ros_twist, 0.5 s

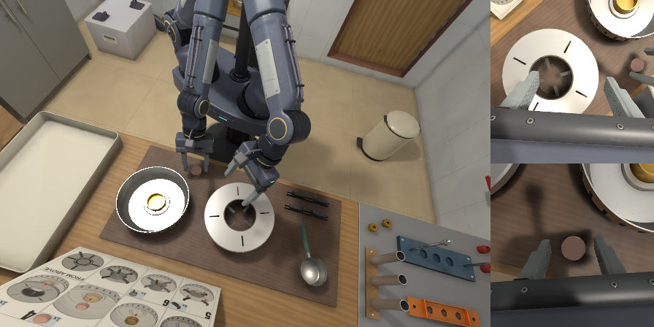R 415 115 53, 33 24 -91, 59 -81 0, 56. L 450 289 193, 37 -19 -91, -47 -88 0, 84. Base. Camera 687 372 759, -47 -16 -87, -53 84 13

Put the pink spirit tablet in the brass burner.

right_twist: {linear: {x: -0.001, y: -0.001, z: -0.026}, angular: {x: 0.00, y: 0.00, z: 0.00}}
right_gripper: {position: 0.056}
left_twist: {linear: {x: 0.000, y: 0.000, z: 0.000}, angular: {x: 0.00, y: 0.00, z: 0.00}}
left_gripper: {position: 0.084}
cmd_vel: {linear: {x: 0.000, y: 0.000}, angular: {z: 0.000}}
